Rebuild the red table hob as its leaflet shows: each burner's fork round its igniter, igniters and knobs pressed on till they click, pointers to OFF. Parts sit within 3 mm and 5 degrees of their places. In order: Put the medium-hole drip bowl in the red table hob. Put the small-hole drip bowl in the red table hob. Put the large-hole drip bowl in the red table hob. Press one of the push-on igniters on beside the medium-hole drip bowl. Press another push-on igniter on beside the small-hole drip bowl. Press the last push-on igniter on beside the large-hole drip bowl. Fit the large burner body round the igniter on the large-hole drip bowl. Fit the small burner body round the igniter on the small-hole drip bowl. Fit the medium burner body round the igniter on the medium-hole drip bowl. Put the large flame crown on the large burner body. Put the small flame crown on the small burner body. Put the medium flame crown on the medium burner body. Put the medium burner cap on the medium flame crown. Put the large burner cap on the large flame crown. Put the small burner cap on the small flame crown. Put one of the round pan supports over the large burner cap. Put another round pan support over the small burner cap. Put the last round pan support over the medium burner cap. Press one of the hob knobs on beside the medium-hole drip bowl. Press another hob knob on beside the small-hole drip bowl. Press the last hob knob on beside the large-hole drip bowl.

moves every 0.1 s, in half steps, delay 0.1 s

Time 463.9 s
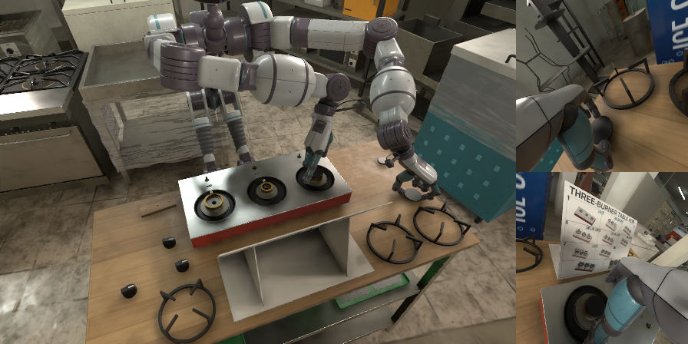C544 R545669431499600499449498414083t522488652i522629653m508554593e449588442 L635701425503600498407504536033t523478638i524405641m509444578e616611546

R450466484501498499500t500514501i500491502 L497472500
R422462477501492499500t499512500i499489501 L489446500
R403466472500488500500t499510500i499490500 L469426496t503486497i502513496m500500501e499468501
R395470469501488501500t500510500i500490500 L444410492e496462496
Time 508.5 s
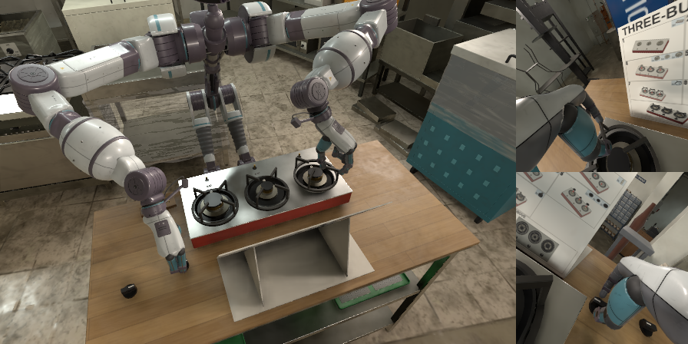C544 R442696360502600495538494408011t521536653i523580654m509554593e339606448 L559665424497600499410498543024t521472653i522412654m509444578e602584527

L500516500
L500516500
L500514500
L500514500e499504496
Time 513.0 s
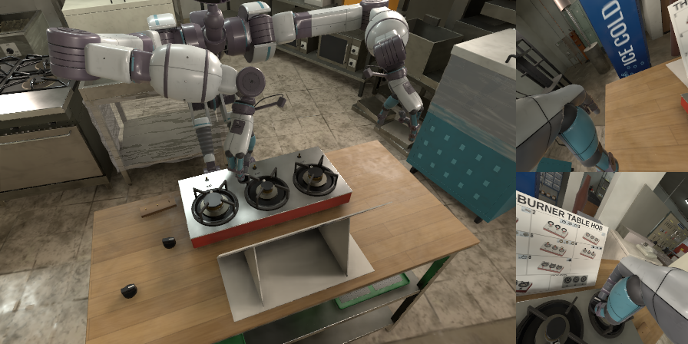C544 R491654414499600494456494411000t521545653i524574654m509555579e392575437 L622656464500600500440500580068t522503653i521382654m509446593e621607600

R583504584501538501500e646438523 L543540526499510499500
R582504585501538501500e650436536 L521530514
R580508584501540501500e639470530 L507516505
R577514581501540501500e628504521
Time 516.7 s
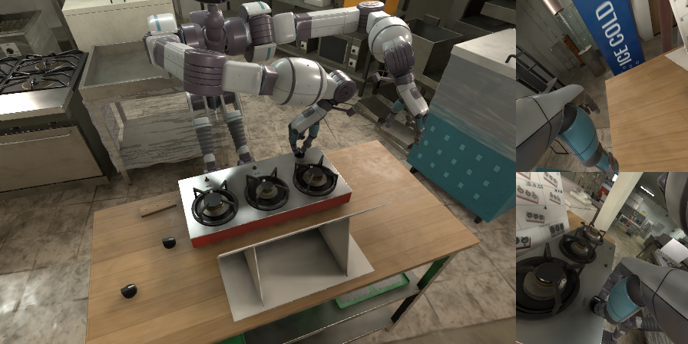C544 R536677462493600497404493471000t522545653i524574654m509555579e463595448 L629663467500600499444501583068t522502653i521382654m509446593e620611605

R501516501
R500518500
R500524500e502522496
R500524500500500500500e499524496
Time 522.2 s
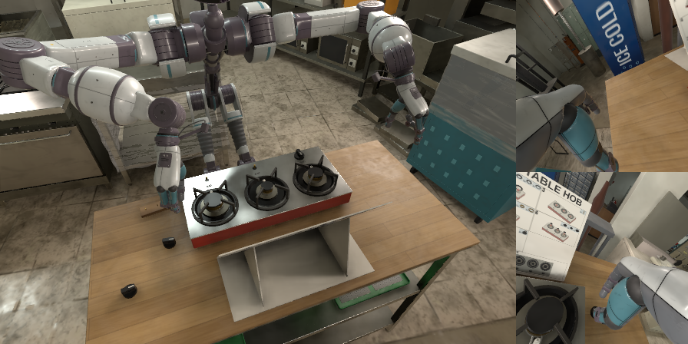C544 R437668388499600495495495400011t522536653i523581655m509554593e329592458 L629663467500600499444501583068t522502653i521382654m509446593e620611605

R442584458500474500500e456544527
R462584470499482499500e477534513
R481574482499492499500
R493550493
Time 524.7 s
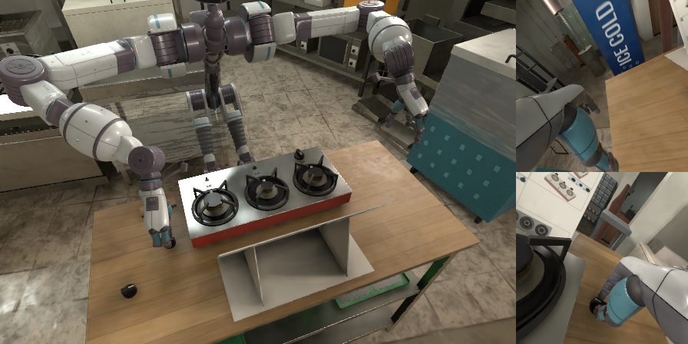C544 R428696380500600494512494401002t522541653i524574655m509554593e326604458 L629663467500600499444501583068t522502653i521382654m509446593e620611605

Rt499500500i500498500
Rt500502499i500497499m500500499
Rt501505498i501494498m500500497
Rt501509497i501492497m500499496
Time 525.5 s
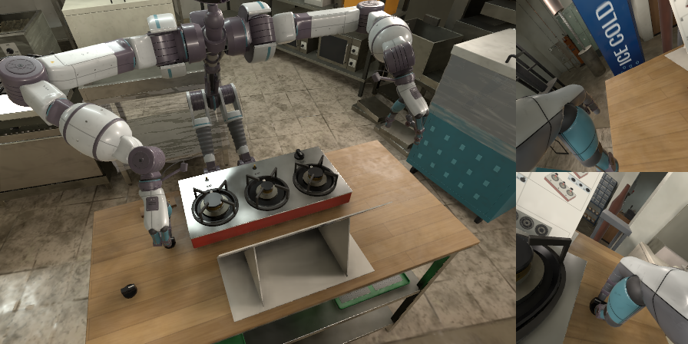C544 R428696380500600494512494401000t521542652i524571654m509554587e326604458 L629663467500600499444501583068t522502653i521382654m509446593e620611605

Rm500500496
R500496500
R500480500t502508498m500500496
R501456501e494480508
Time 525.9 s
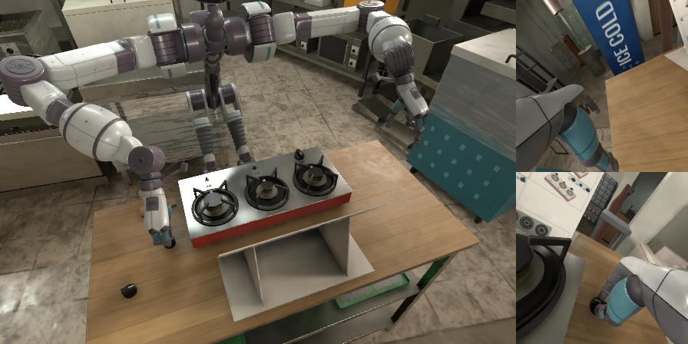C544 R428696380500600494512494401000t521542652i524571654m509554583e326603458 L629663467500600499444501583068t522502653i521382654m509446593e620611605

R508430509500502500500e497470508
R516410518500506500500m500501498e503466506
R533404532500516500500e517460495
R548408546501528499500e533452483
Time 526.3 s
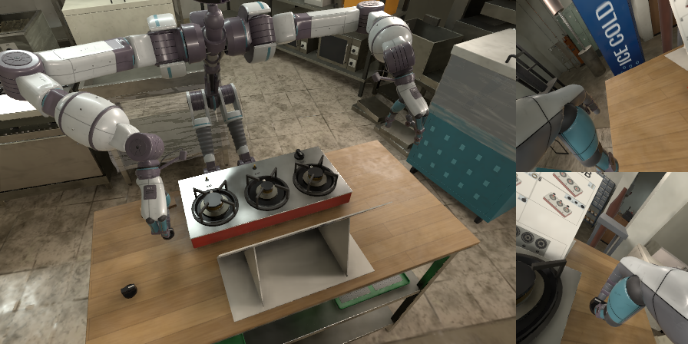C544 R430680382501600494508494401000t522543652i524571654m509555579e326596459 L629662467500600499444501583068t522502653i521382654m509446593e620611605

R561422558503536500500e555448468
R568436565501540501500e578444458
R575450572501544501500e598444450
R580458575501546501500e612446448
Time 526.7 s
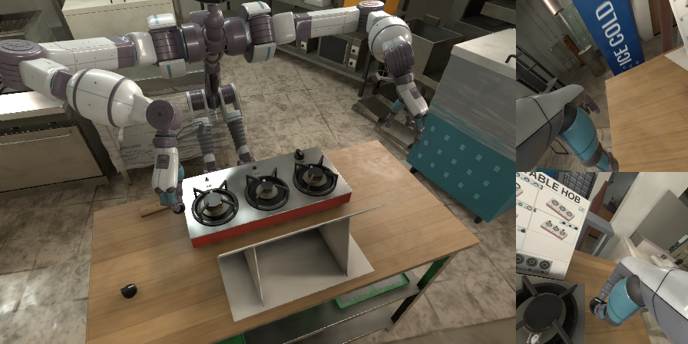C544 R443665395500600494482494402000t522543652i524571654m509555579e340586452 L629663467500600500444501583068t522502653i521382654m509446593e620611605

R583472578503548503500e630452446
R583480581503548503500e636458450
R586488581501548501500e642464456
R586494581501548501500e650456468
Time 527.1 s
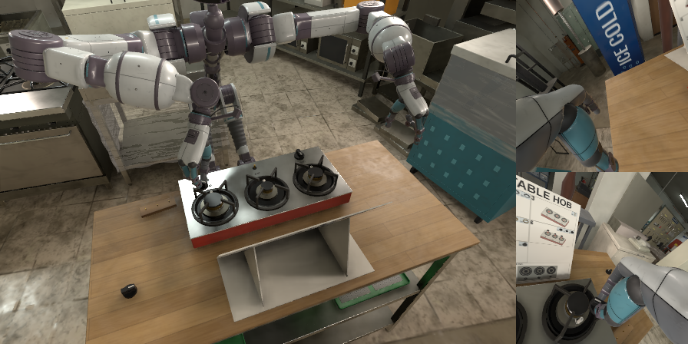C544 R460659411499600494450494414000t522543652i524571654m509555579e366577442 L629663467501600500444501583068t522502653i521382654m509446593e620611605

R584502583503548503500e658454479
R584506583503550503500e660448494
R584516583501550501500e657458502
R585522580501550501500e652462512
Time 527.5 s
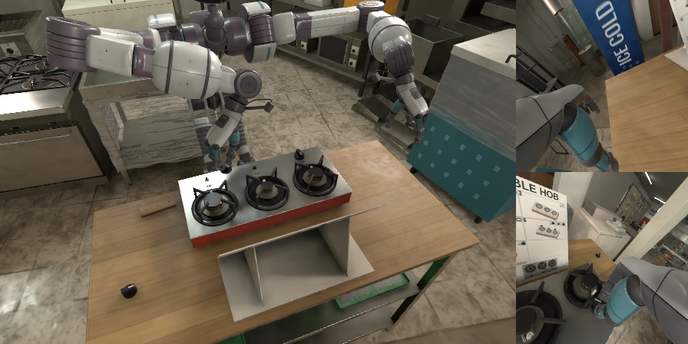C544 R477659429497600495423494436000t522543652i524571654m509555579e398567440 L629663467501600500444501583068t522502653i521382654m509446593e620611605

R578536575501550501500e645476516
R571542568501548501500e624502511
R552548550503536500500e588526501
R531548528503522500500
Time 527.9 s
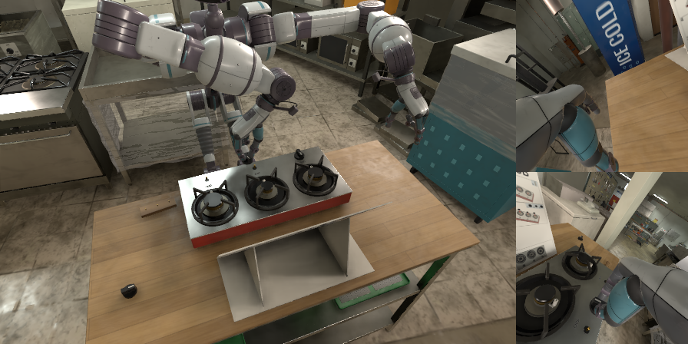C544 R492667444494600496406493466000t522543652i524571654m509555579e423566442 L629663467500600500444501583068t522502653i521382654m509446593e620611605

R512530510503512500500
R503510503
hold
R500500503
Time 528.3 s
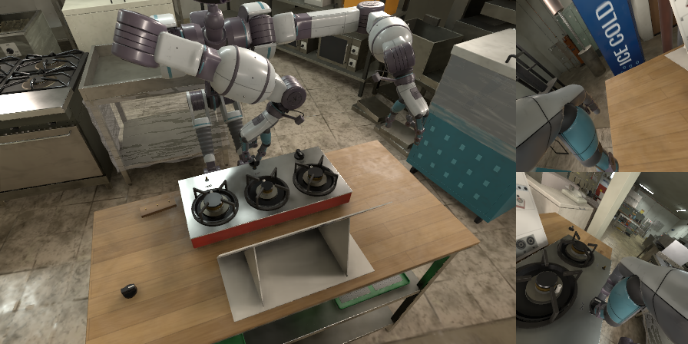C544 R494672446494600497404493473000t522543652i524571654m509555579e426569442 L628663467501600499444501583068t522502653i521382654m509446593e620611605

hold
hold
R501504499
R501508501500498500500
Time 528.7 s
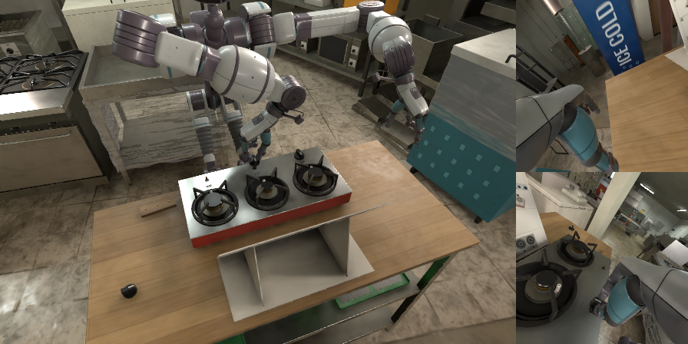C544 R495672446494600498404494473000t522543652i524571654m509555579e426569442 L629663467500600499444501583068t522502653i521382654m509446593e620611605

R501512501
R500512500
R501514499
R500516500
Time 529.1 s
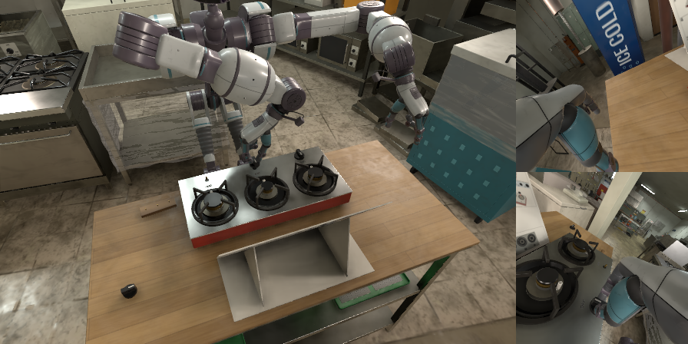C544 R495674447494600498404493472000t522543652i524571654m509555579e427571441 L629663467500600499444501583068t522502653i521382654m509446593e620611605

hold
R500504500
hold
hold
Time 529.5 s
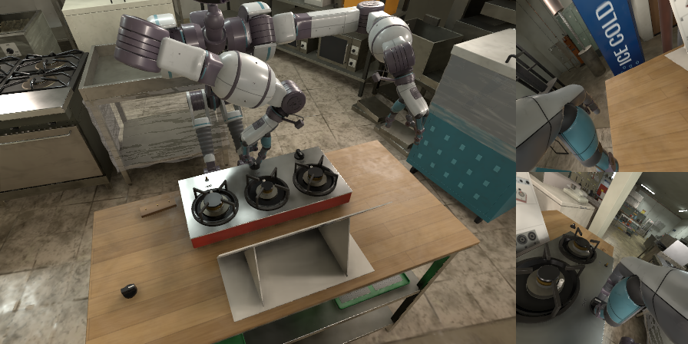C544 R495676446494600498404493472000t522543652i524571654m509555579e428572441 L629663467500600499444501583068t522502653i521382654m509446593e620611605

hold
R500506500
R500512500
R501516499
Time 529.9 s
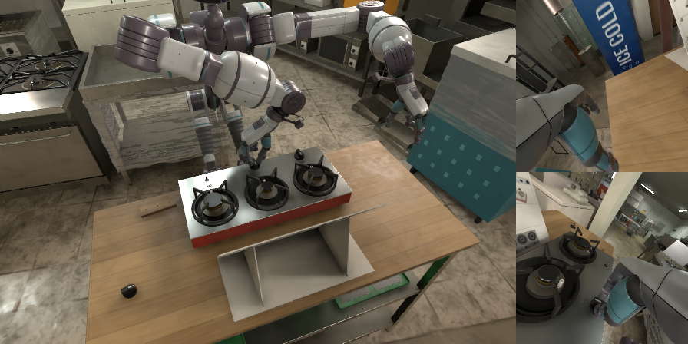C544 R495677447494600498404494472000t522543652i524571654m509555579e428573440 L629663467500600499444501583068t522502653i521382654m509446593e620611605

R501516499
R500520500
R500526500
hold
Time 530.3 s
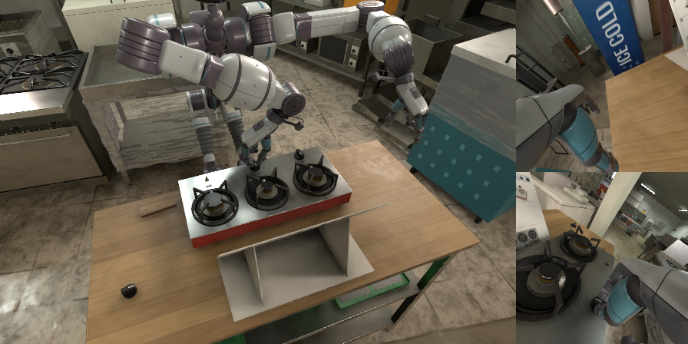C544 R495678447494600497404494472000t522544652i524572654m509555579e428574440 L628662468501600499444501583068t522502653i521382654m509446593e620611605

hold
R499516499
R499508499
R500498500
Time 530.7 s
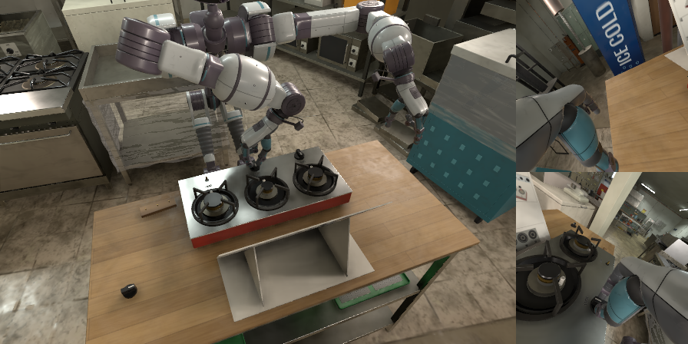C544 R495678447495600497404494472000t522544652i524572654m509555579e428573440 L628663468500600499444501583068t522502653i521382654m509446593e620611605

R500492500e504492504
R500490500e503488506
hold
hold
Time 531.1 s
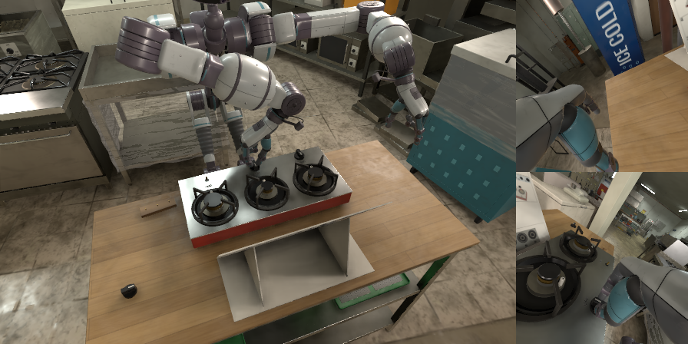C544 R495678446494600498404494472000t522543652i524572655m509555579e428572441 L629663467500600500444501583068t522502653i521382654m509446593e620611605

hold
Rt500505499i501494498m500501500
Rt500502500i500498500m500501500
Rt500500499i500501500m500499500
Rt500499500m500499500
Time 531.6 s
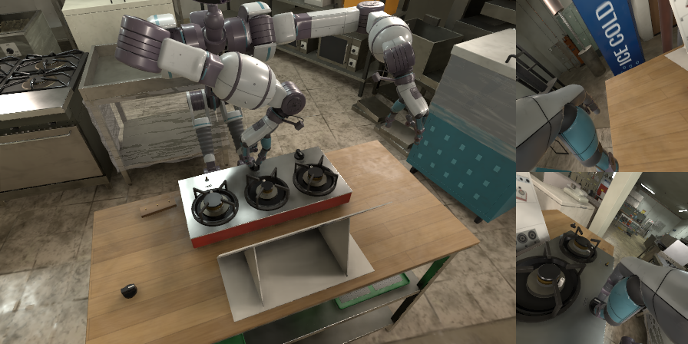C544 R495677446494600497404494472001t522543653i524573655m509556579e428572441 L629663467500600499444501583068t522502653i521382654m509446593e620611605

R500500500i500501500
Rt500499500i500501500
Rt500497500i499503500
Rt500495500i499505500m500500502
Ri499505500m500499505
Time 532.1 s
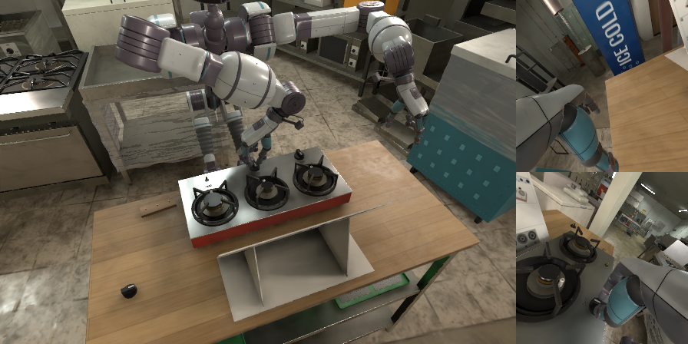C544 R495677446494600498404494472006t521539653i524577655m509555579e428572441 L629663467500600499444501583068t522502653i521382654m509446593e620611605

Rm500499510
Rt500498501i500502500
hold
Rm499500503
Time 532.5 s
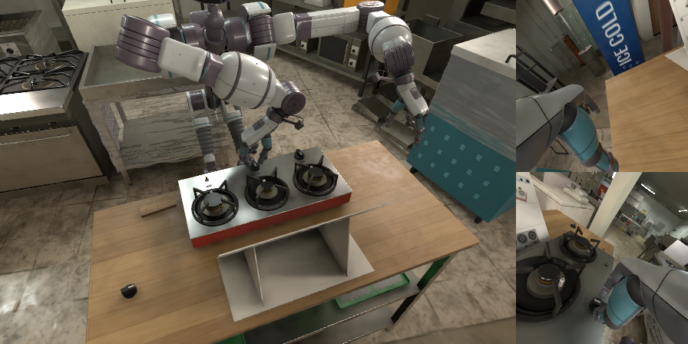C544 R495677446494600498404494472011t521536653i523580655m509554589e428572441 L629663467500600499444501583068t522502653i521382654m509446593e620611605

Rm499500503
hold
R500496500m500501502
R500478500
R496458496500498500500
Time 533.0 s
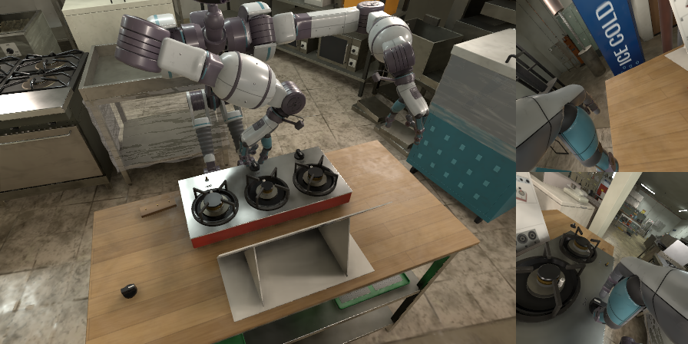C544 R495676446494600498404494472011t521535654i523581655m508554592e428571441 L629663467500600499444501583068t522502653i521382654m509446593e620611605

R480446475500490500500
R458444452500480500500
R440454433500470500500e412468502
R431466419500464500500e399474503
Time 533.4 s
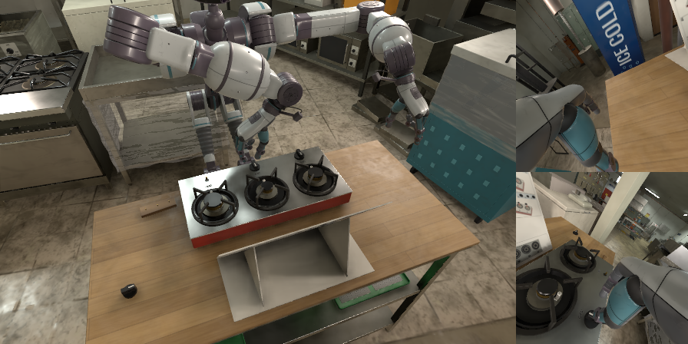C544 R489665440494600497407494463012t521535654i523581655m508554592e415565442 L629663467500600499444501583068t522502653i521382654m509446593e620611605

R427480415500460500500e394484503
R426488414499460501500e389494504
R426492411497460500500e388498508
R424496412499460499500e385508511
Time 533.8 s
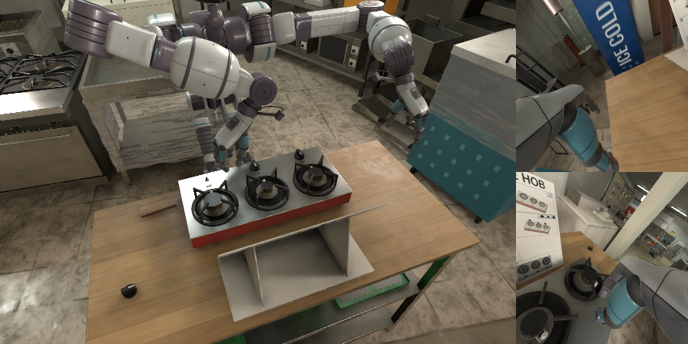C544 R474661421495600497422494438011t521535654i523581655m508554592e392563443 L629663467500600499444501583068t522502653i521382654m509446593e620611605

R426498414499460499500e377530508
R424502412497460500500e371556505
R424506409497460500500e367578506
R424510409499460499500e371574516
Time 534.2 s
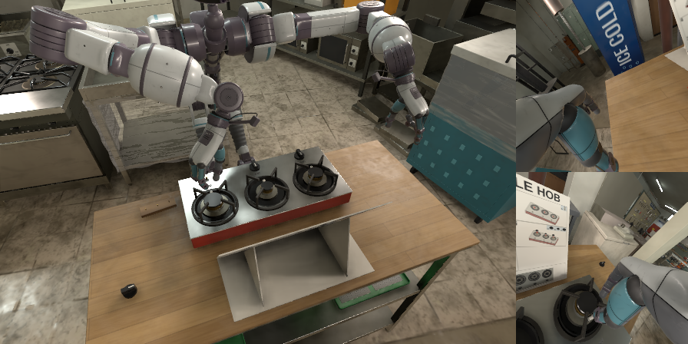C544 R459661403496600496443494418011t521535654i523581655m508554592e365573444 L629663467500600499444501583068t522502653i521382654m509446593e620611605

R424512412497460497500e376578525
R424514412496460498500e390568531
R424518412497462500500
R424518412499462499500
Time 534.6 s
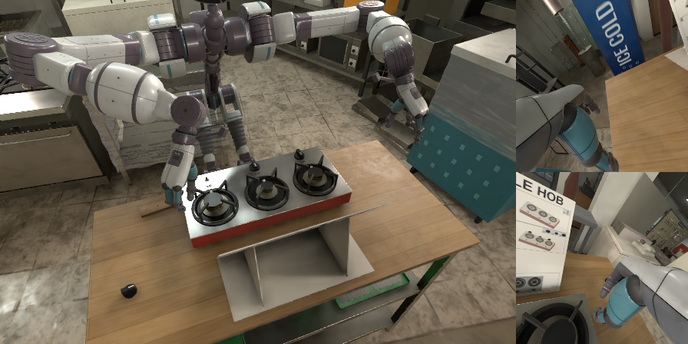C544 R443663384497600495469494405011t521535654i523581655m508554592e343586450 L628663467500600499444501583068t522502653i521382654m509446593e620611605

R426524414499460499500
R426526414497458497500e433538537
R427530412497460497500e449530531
R428532414497460497500
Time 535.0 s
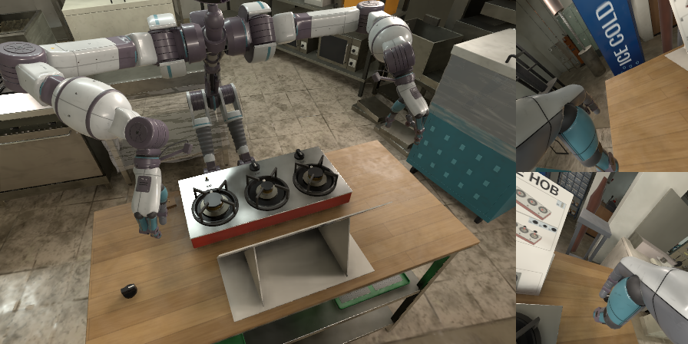C544 R428668366499600495497495400011t521535654i523581655m508554592e331593456 L629663467500600499444501583068t522502653i521382654m509446593e620611605

R430540415499458499500
R430546418499458499500
R435558424497460497500
R443566433499464496500
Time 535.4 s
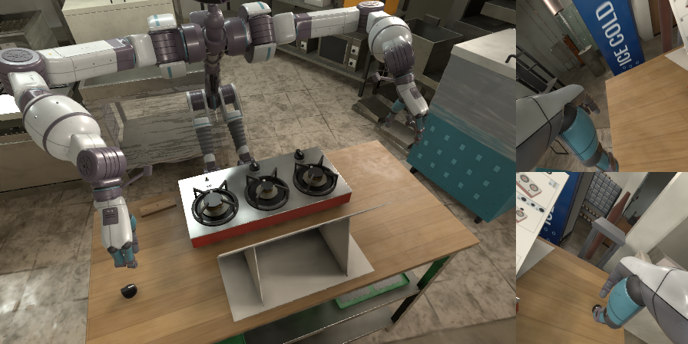C544 R414677349500600495527495404011t521535654i523581655m508554592e327600458 L629663467500600499444501583068t522502653i521382654m509446593e620611605

R461566452499474499500e509526489
R480558472499486499500
R493534490
hold
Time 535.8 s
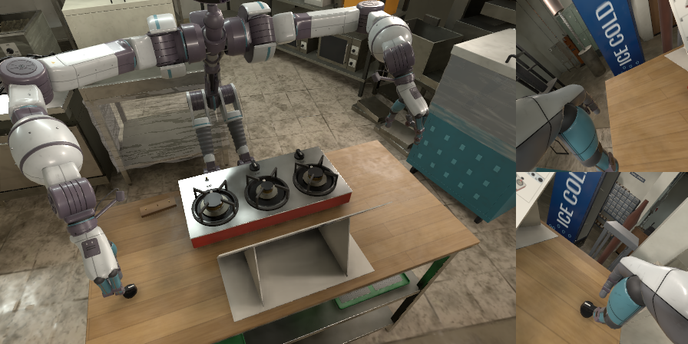C544 R406689340502600496542495410011t521535654i523581655m508554592e329605455 L629663467501600499444501583068t522502653i521382654m509446593e620611605

hold
hold
R510512505
R518522508
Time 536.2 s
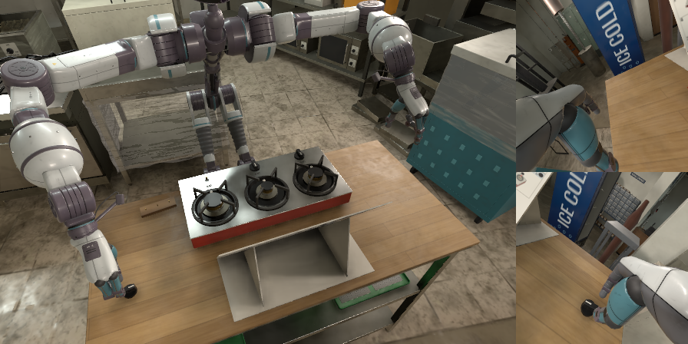C544 R407690340503600495542494410011t521535654i523581655m508554592e329605455 L629663467500600499444501583068t522502653i521382654m509446593e620611605

R517528506
R507524502
R500520500
R499514501
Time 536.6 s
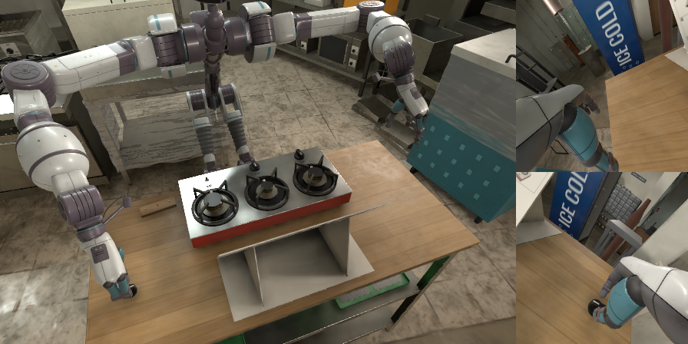C544 R409695341502600495542495410011t521535654i523581655m508554592e330607454 L629663467500600499444501583068t522502653i521382654m509446593e620611605

R500508500
R500502500
hold
hold
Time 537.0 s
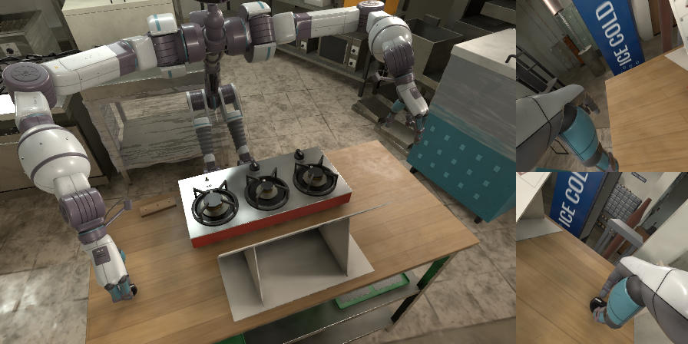C544 R409696341502600495542495410011t521535654i523581655m508554592e330607454 L629663467500600499444501583068t522502653i521382654m509446593e620611605

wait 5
R499500501t500505500i500496500
Rt500506500i500495500
Rt500506500i500495500
Rt500506500i501495500
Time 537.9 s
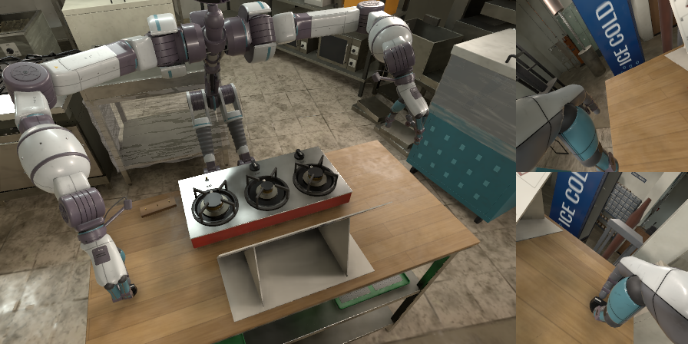C544 R409696342503600495542495410005t521540654i523577655m508554592e330607454 L629663467500600499444501583068t522502653i521382654m509446593e620611605

Rt500505500i501495500
hold
Rt500504498i500496498
Rt501507497i501493497m500500497
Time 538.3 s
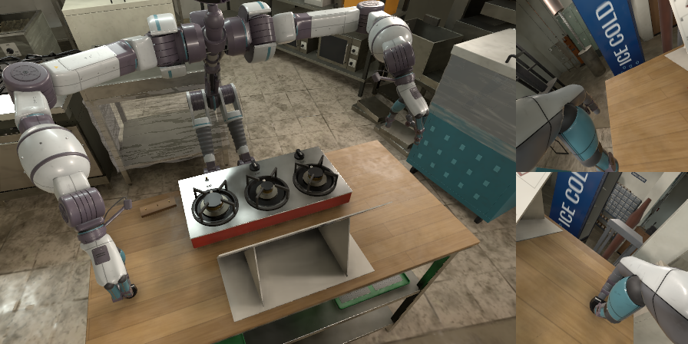C544 R409696342503600495542494410000t521543654i524574656m508554592e330607454 L629663467500600499444501583068t522502653i521382654m509446593e620611605

Rt501510497i501491497m500499496
Rt501510497m500500496
Rm500500496
Rm500500496
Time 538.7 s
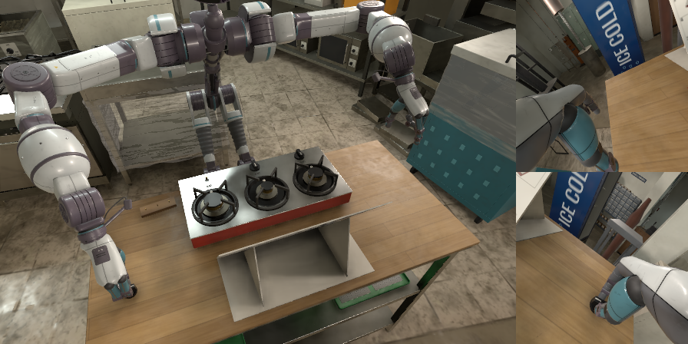C544 R409696342503600495542495410000t521543653i524573655m508554588e330607454 L629663467500600499444501583068t522502653i521382654m509446593e620611605

Rm500500496
hold
Rm500500496
R500488500
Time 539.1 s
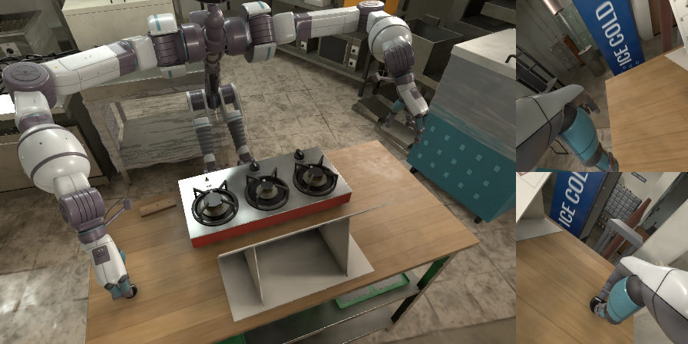C544 R409696342503600495542495410000t521544653i524573655m509554584e330607454 L629663467500600499444501583068t522502653i521382654m509446593e620611605

R501470501m500500496
R504446516500504500500e485476516
R508430541500510500500m500501498e472466529
R514424566500520500500
